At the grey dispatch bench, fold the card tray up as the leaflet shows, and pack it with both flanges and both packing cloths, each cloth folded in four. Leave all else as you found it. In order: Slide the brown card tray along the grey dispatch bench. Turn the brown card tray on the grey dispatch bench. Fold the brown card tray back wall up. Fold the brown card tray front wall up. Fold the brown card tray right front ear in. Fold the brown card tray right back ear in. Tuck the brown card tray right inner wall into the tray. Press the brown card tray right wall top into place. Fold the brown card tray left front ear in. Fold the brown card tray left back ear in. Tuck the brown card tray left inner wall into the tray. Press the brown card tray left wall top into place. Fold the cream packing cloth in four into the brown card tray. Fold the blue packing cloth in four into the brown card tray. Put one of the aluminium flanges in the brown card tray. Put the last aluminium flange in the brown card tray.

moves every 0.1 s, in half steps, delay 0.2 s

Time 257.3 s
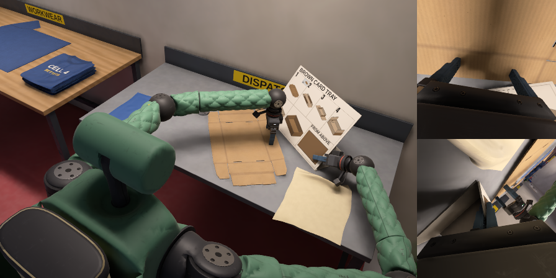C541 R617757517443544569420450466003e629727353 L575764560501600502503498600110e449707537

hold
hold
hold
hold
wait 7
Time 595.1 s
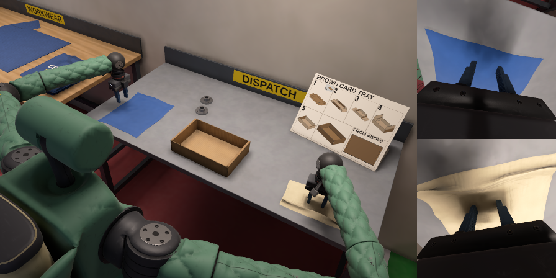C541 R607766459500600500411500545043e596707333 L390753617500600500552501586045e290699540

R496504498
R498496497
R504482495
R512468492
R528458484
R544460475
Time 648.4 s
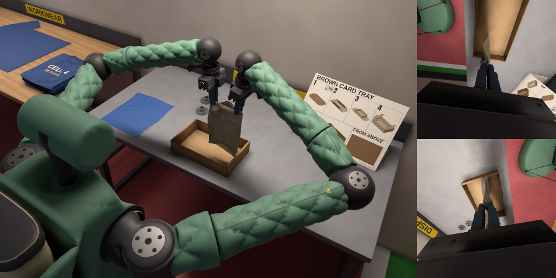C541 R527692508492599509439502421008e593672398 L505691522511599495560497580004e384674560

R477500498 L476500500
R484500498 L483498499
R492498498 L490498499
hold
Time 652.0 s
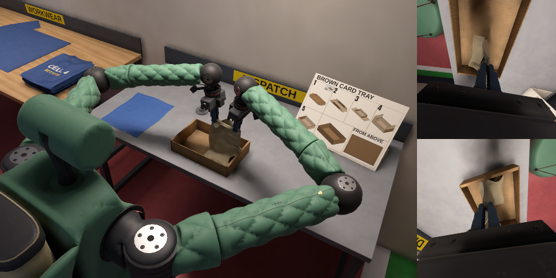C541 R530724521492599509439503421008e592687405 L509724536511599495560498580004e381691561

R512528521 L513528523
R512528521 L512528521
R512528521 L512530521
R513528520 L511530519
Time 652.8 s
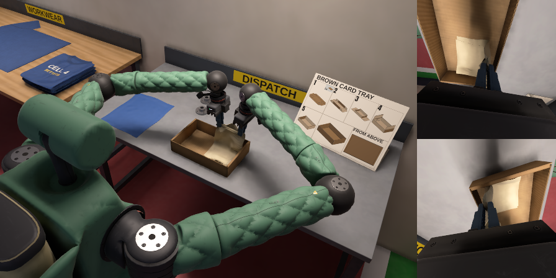C541 R537738531492599509439502421008e590693410 L515737545511599494560498580004e384698560

R504512509 L504514509
R502510506 L503510508
hold
R500498500
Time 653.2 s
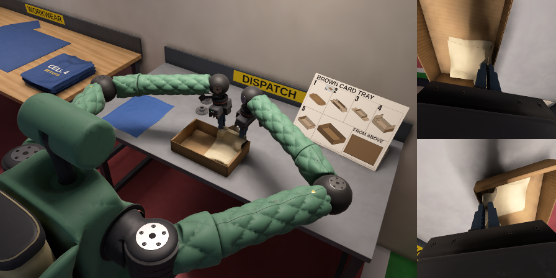C541 R539743534492599509439503421008e589695411 L517743548511599494560498580004e385700560

hold
hold
R497498499
hold
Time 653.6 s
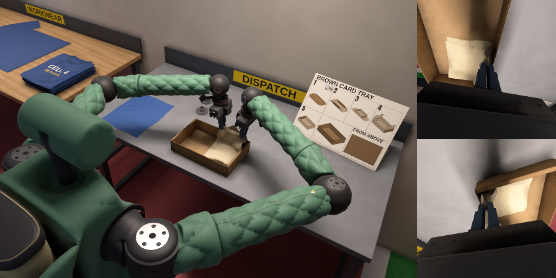C541 R539743535492599510439503421008e589695411 L517743549511599495560498580004e386701560

hold
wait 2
R493494493 L494496494
R489494488 L489494488
R483494482 L482494481
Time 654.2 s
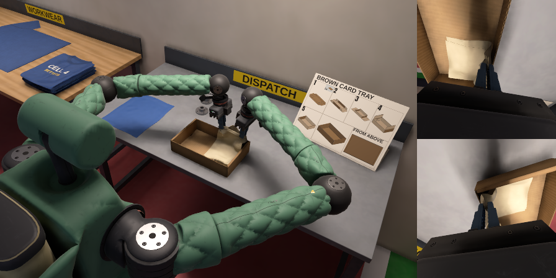C541 R539743535492599510439503421008e589695411 L517743549511599495560498580004e386701560

R480496477 L480496477e496504501
R477502472 L479504473e496504501
R480510470 L481510472
R481516472 L478516471
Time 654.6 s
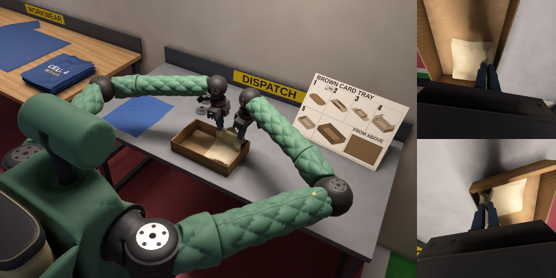C541 R536743531492599510439503421008e590695410 L515743545511599495560498580004e383701560

R482518473 L479518473
R481520475 L481520475
R482522476e501510497 L482524476
R483524478e501510497 L484526477
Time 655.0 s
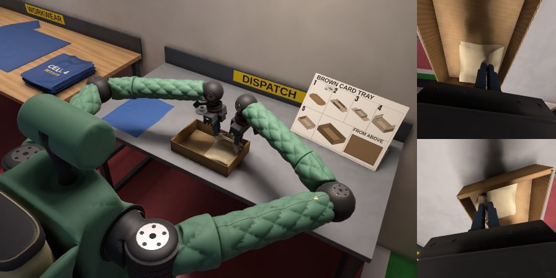C541 R532746525492599510439503421008e591698406 L511746540511599495560497580004e380702561

R487524480e499518498 L487524480
R488526482 L486524483
R489526483 L487526485
R488526486 L488526486
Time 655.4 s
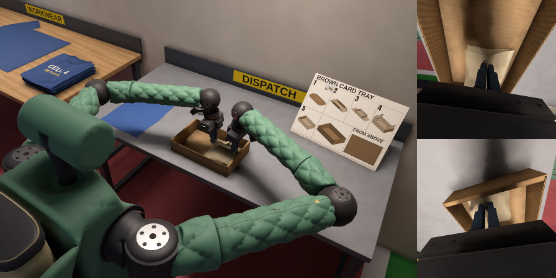C541 R529752521492599510439503421008e592699403 L508752535511599495560498580004e378706561

R491524489 L491524489
R492522491 L492522491
R493520490 L493522490
R494516492 L494516492
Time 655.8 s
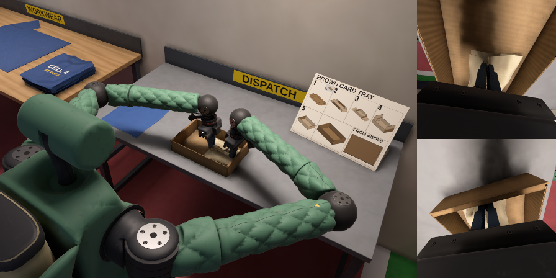C541 R527758518492599510439503421008e592703402 L506758532511599495560498580004e376709560

R494514494 L496514493
R496510498 L496508498
R498506497 L497506499
hold
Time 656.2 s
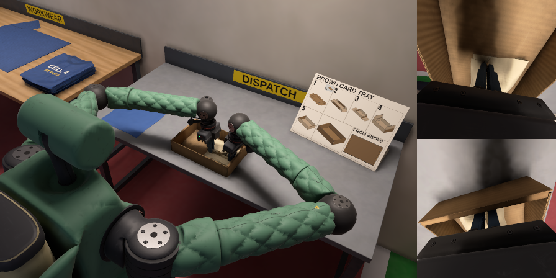C541 R526763517492599510439503421008e592705401 L505762531511599495560498580004e375711560

hold
R497498499
hold
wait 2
R497496495500500500510 L497498495500500500511
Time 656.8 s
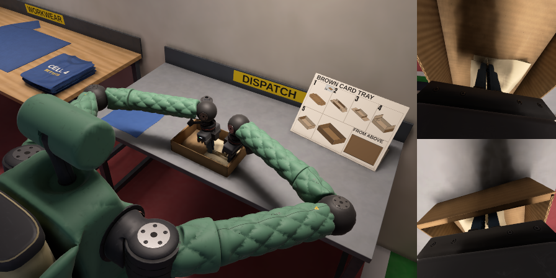C541 R526764516492599510439503421008e592706401 L505764531511599495560498580005e375712560

R494496492500500500522 L493496490500500500526
R492496488 L491496487
R489496488500500500526 L489496488500500500529
R488496486 L488496486
R490496485 L488494486
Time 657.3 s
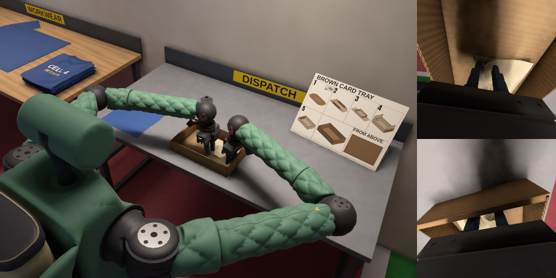C541 R525764515492599510439503421030e592706400 L504763529511599495560498580031e375712560

R493496490 L493496490
R495496496 L497496495e503498501
hold
hold
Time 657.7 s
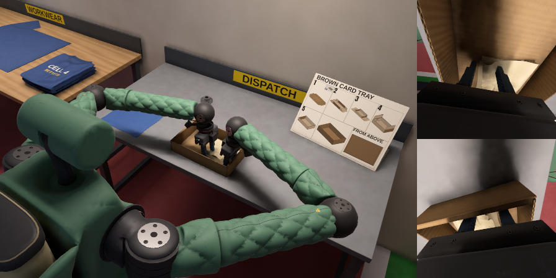C541 R524763513492599510439503421044e593706399 L502763527511599495560498580044e374712560

R499496498
hold
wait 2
R497490499 L496490498
R496482498e498492508 L496480498
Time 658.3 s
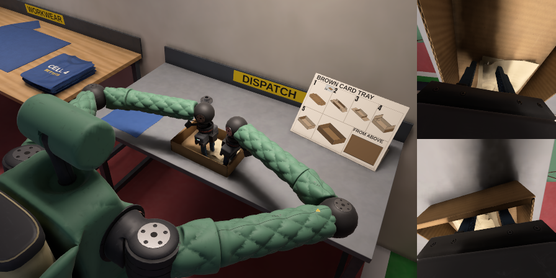C541 R524763512492599510439503421044e593706399 L502763527511599495560498580044e374711560

R494468499 L497464499
R494454502 L494446502
R490434507 L485424510
R485420510 L476410518
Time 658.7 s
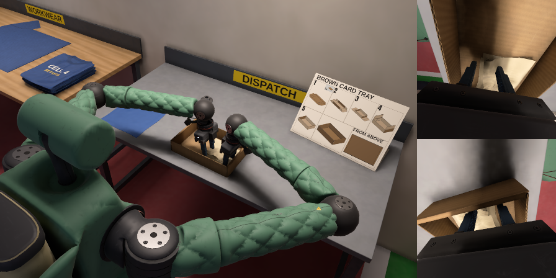C541 R523759512492599510439502421044e593703399 L502758527511599495560498580044e374709560

R477422520 L467424527
R470440527e486472548 L457452533e463480503
R461462536499498498500 L449472542e455488501
R455474540 L441480549499498503500e445492501
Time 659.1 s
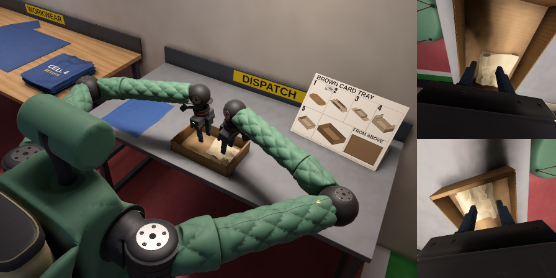C541 R520744516492599510439503421044e592698403 L496742531511599495560498580044e369702562

R444484545497498499500 L433486555501496504500e441496498
R438486551496498498500 L426488559501496504500e433494497
R432486557496496498500 L418488565502496503500
R427488561496496498500 L415490567503496505500
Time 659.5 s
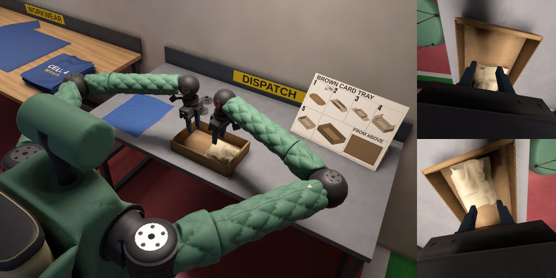C541 R510739525492599508440501420044e587693416 L484739542509599495559499581044e356699562

R426490562496496498500 L415492567502496506500
R428492561498496497500 L416492566502496506500
R431494558498496497500 L420494563e438494486
R431494558498496497500 L420494561502498503500e439494485
